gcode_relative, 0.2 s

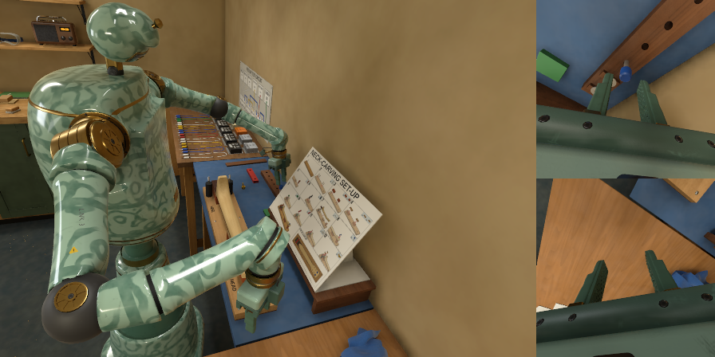R 380 -429 1079, 0 -1 -100, 56 83 0, 53. L 557 340 946, 14 -15 -98, 72 69 0, 34. Base. Camera 313 -816 1656, 13 85 -51, 99 -11 8

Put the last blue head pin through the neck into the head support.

T2 G91 G1 X0.1 Y-0.3 Z-0.4
